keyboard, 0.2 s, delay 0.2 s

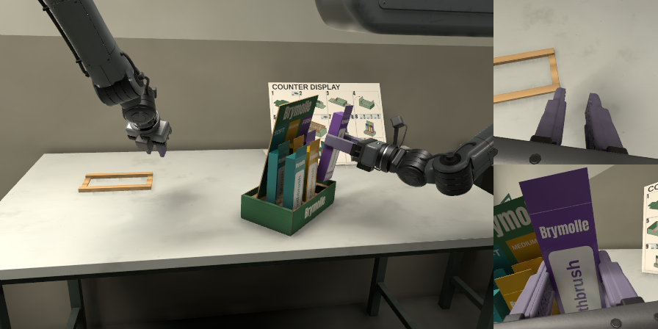R 235 287 993, -80 -13 59, 58 12 81, 51. L -227 334 1009, 1 72 69, 98 14 -16, 26. Base. Camera 481, 1 34 94, 100 -3 0

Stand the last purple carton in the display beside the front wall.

R> x1
